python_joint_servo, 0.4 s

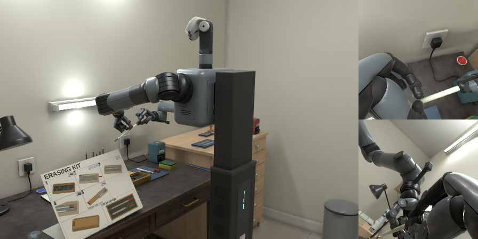R joints 46 20 8 40 113 -101 -93, 625 -120 289, 1 89 -46, -7 46 89, 0, tips 15 35 122, 24 53 125, 6 44 71, -13 40 63. L joints 63 39 -69 88 73 -51 78, 623 -45 250, -34 -58 -74, -91 1 41, 0, tips 18 -35 108, 24 -52 110, 6 -45 63, -14 -43 56. Torso joints 754. Base. Camera -901 1301 696, 64 -75 -19, -76 -65 0
right.servo_j([0.797, 0.351, 0.145, 0.705, 1.964, -1.755, -1.632])
right.gripper.move(0.000)
right.move_thumb(0.015, 0.035, 0.122)
right.move_index(0.024, 0.053, 0.125)
right.move_middle(0.006, 0.044, 0.071)
right.move_ring(-0.013, 0.040, 0.063)
left.servo_j([1.105, 0.675, -1.201, 1.534, 1.276, -0.884, 1.361])
left.gripper.move(0.000)
left.move_thumb(0.018, -0.035, 0.108)
left.move_index(0.024, -0.052, 0.110)
left.move_middle(0.006, -0.045, 0.063)
left.move_ring(-0.014, -0.043, 0.056)
torso.move(0.754)
base.move(0.000, 0.000, 0.000)

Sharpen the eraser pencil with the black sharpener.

right.servo_j([0.505, 0.369, 0.071, 1.170, 1.982, -1.350, -1.087])
right.move_thumb(0.018, 0.045, 0.120)
right.move_index(0.023, 0.041, 0.120)
right.move_middle(0.006, 0.044, 0.066)
right.move_ring(-0.013, 0.040, 0.059)
left.servo_j([1.105, 0.677, -1.200, 1.539, 1.274, -0.884, 1.364])
left.move_thumb(0.019, -0.043, 0.104)
left.move_index(0.023, -0.044, 0.104)
left.move_ring(-0.014, -0.043, 0.057)
